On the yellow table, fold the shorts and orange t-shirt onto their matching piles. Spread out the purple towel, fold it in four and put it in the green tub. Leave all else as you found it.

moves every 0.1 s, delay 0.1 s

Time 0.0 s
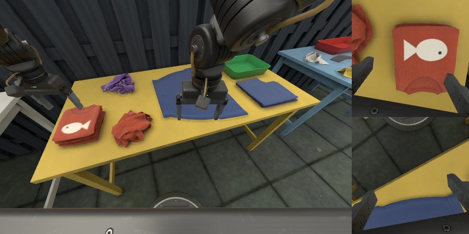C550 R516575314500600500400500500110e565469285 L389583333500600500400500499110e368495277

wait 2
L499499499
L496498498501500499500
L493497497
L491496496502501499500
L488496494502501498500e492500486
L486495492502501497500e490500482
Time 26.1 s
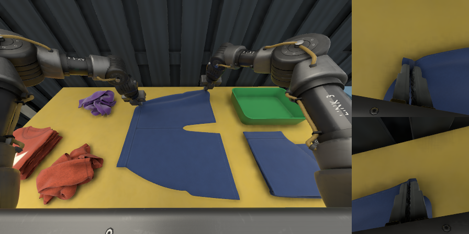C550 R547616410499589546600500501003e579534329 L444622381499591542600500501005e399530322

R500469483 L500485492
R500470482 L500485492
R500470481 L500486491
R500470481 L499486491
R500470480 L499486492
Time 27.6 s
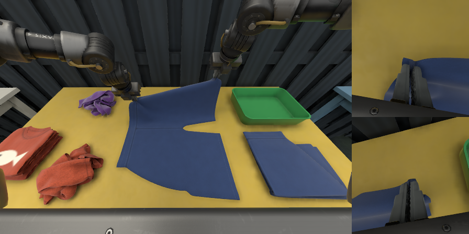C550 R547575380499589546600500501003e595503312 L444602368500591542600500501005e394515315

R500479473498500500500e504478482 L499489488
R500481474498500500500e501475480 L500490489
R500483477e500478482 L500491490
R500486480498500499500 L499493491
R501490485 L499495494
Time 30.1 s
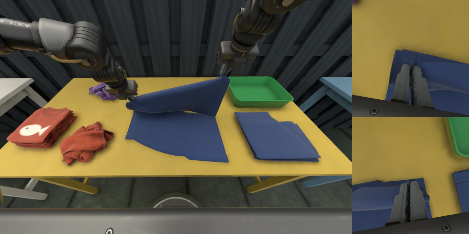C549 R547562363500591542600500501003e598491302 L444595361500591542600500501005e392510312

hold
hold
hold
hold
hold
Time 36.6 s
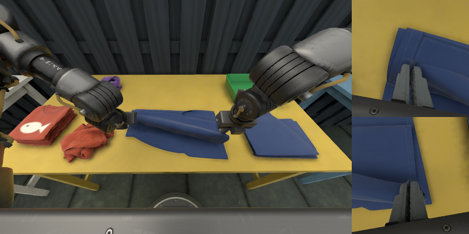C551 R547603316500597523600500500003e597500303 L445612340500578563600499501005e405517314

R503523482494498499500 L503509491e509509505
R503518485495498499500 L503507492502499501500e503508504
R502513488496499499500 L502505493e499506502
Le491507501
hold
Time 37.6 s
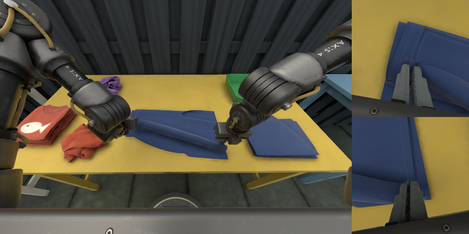C551 R548614311500599514600500500003e595508309 L445616338500575566600499501005e418517317

R500493502500496503500 L501497499499504500500
R499489506500495505500 L501495501498505499500
R499486511500494506500 L501493504497507498500
R499482515500493507500 L500491507496510497500
R499480517500491508500 L500489508496512497500
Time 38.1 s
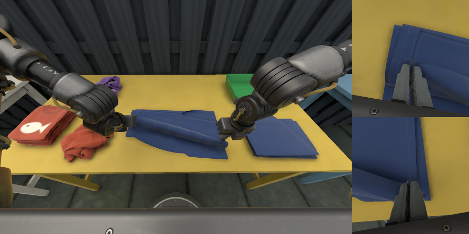C551 R548609314492599513599507509003e604508305 L445614341507577563600497492005e400519313

R498478518500490510500 L500487509496513497500
R499477520500489510500 L501487510496514496500
R499477521501489511500 L502486511496515496500
R499476522502489511500 L501486512496515495500
R499477521502489511500 L501486511496515495500
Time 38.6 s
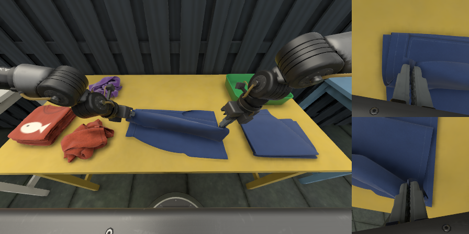C551 R547599323474596510594523526003e620511295 L445608346525581553595491470005e373526299

R498477520503488511500 L501487511497515495500
R498478519503488510500 L501487510498515495500
R499480519504488510500 L501487511499515495500
R498481519504488510500 L500488510500515495500
R499482519505489509500 L500490510500514495500
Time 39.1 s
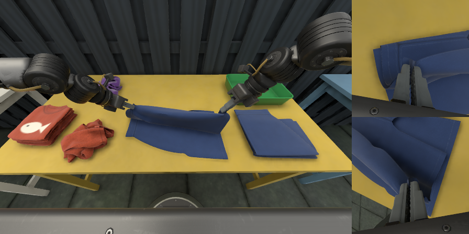C551 R546588333456590507582536545003e629515289 L445603352543581541584482449005e363530290

R498482518505489509500 L501490510500514495500
R499483518506489508500 L501491510500513496500e507501509
R499484518506489508500 L501491509501513496500
R499485517507489508500 L501492509502513496500
R498486516507489508500 L501492509502512496500
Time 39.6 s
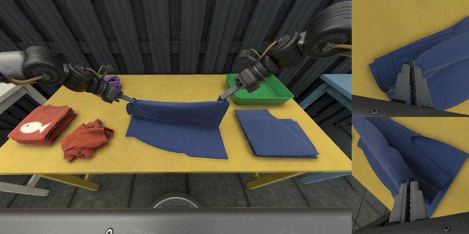C551 R546579343443582506566542563003e631517288 L445598357557577530568477431005e362531289

R498486517508489507500 L501493509503512496500
R498487517509489507500 L501493508503512496490
R499487517509489507500 L501493508504512496500
R499487516509489507500 L501493508504512496500
R499487516510489507500 L501494508505512496500
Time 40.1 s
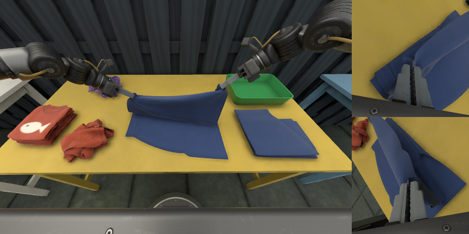C551 R545572352432574505547539579003e631519289 L446594362567571521551476417004e363532290

R499488516510489506500e484500517 L501494508506512496500
R499489516511489506500e482499518 L500494508506512496500
R499489516511489506500 L501494508506511495500
R499491515511490506500 L501495507507511496500
R499492515511490505500 L501496507507510496500
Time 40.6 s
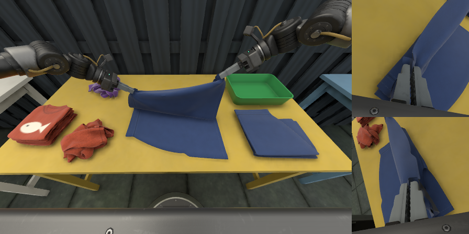C551 R544566361424565503528527592003e628518292 L446591367575564513532482407004e365533293

R499492513511491505500 L501496506507510497500
R499492512511491504500 L501497505507509497500
R499494510510493503500 L501497504506508497500
R500495508508494503500 L500498503506507497500
R500497506506495502500 L500499503505505498500
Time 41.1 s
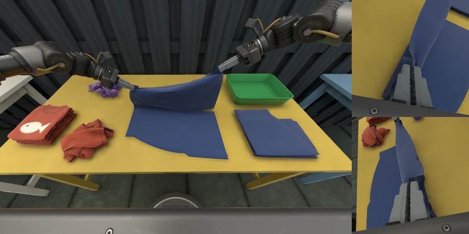C551 R544563368420559503512511599003e625519295 L446589371580559508517492402004e368534296

R500498504505496502500 L500499501503504499500
L500499500502502500500
R500500499
R500500498501500500500 L501500498
R500500498
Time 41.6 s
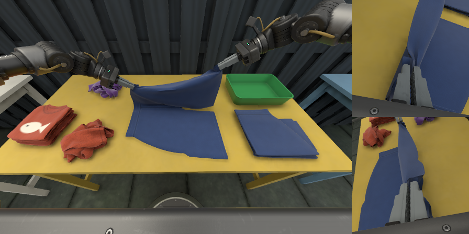C551 R544562370418557503508506600003e624519296 L446589372581558508512496401004e369534297

hold
hold
hold
R501500496 L501500497
L501500496
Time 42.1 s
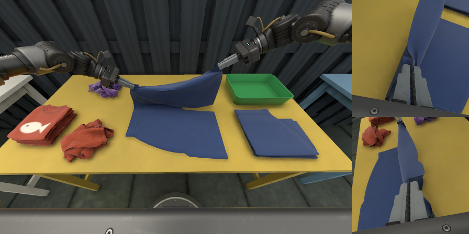C551 R543562370418558503508506600003e624519296 L446589372581558508512496401004e369534297

hold
L500500497
hold
hold
hold
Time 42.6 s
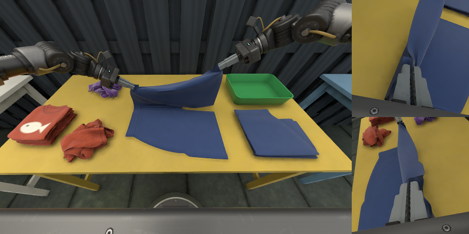C551 R544562370418558503508506600003e624519296 L446589372581558508512496401004e368534297

hold
hold
hold
hold
hold
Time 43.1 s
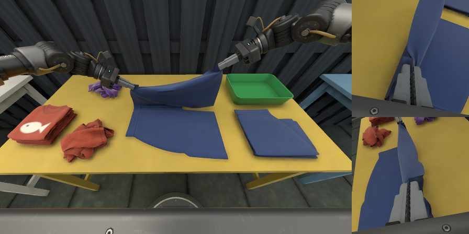C551 R544562370418558503508506600003e624519296 L446589372581558508512496401004e368534297

hold
hold
R500502496501499500500 L500501496501502500500
R500504493502497500500 L500502494502503500500
R501507490504496500500 L500503492504505500500
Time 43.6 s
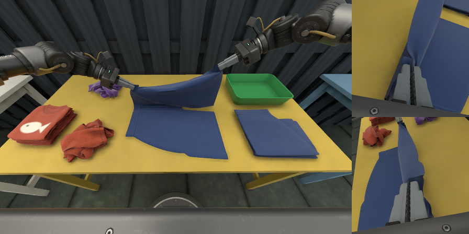C551 R544562370418558503507505600003e625519296 L446589371582558507511496401004e368534297

R501509488506495500500 L501503490506506500500
R501511485508494500500 L501504487507507500500
R501513482508493500500 L501505485507508500500
R501515479508492500500 L500506484508509500500
R500516476509492500500 L500507483508509501500
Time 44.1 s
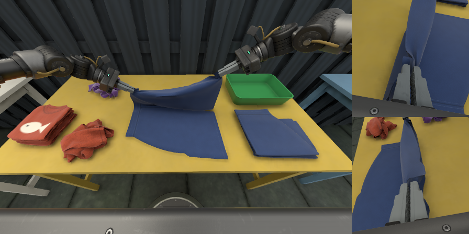C551 R544567364418557501497494600003e628521294 L447591367582557504500507400004e367535295

R501517472509492500500 L500508482508508501500
R501516469508492500500 L500508480507508500500
R502516467507492500500 L500508479507508500500
R501516465507492500500 L500510479507508500500
R501517464506492500500 L500511480507508500500
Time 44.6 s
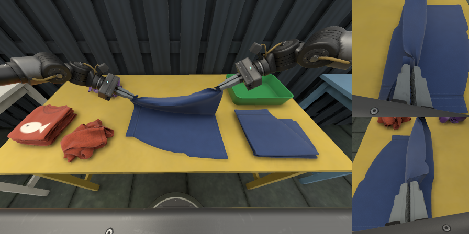C551 R544575350418557498484480597003e634524288 L447595358582557500487519403004e364535292

R501517463506492501500 L501511480507508500500
R501518464506493501500 L501511480507507500500
R501520465506493500500e504508499 L500511480506507500500
R501521468506493500500e501507502 L500512482506507500500
R501521470507493500500 L500512483507507500500
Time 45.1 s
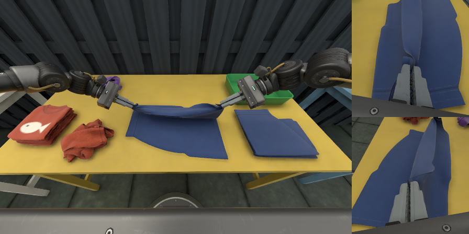C551 R544584333418557495473470591003e641529281 L447600349582557497475530408004e361536289

R501523472507493501500e501516504 L500514484507507499500e506504509
R501524474506493501500e501519506 L500513484507507499500
R501526475506493501500e500517507 L500514485506506500500
R501528476506494501500e498513508 L500515485506506500500
R501529476507494501500 L500517485506506499500
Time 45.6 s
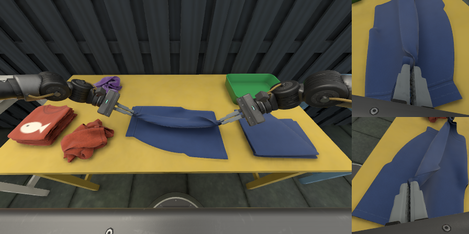C551 R544596321418557491463459584003e645535277 L447607342582557494466541415004e359537288

R501530477507494501500e498516508 L500516486507506499500
R501531479506494500500e498522509 L500517487507506500500
R501529482505495500500e497520510 L500515488506506500500
R501526484505495501500e495515511 L500514490505505500500
R501523486505496501500e493508512 L500512492504504499500
